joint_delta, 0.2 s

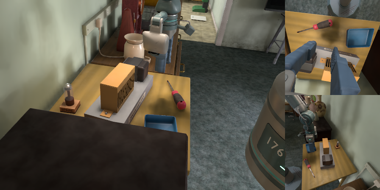R joints 51 32 117 0 32 -8, 328 -372 165, -1 1 -100, 69 72 0, 47. Torso joints 265. Base. Camera 672 227 519, -36 -75 -56, -92 39 7

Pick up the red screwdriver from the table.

R524521529498447682500 B500500500
